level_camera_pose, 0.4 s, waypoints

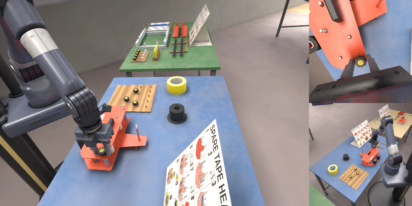R -237 519 415, 0 100 0, 99 0 -14, 39. Base. Camera 625, -6 61 79, 100 9 0
R441630354500600500599500486039 B500500500

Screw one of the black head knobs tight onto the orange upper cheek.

R441630354500600500599500485000 B499500500
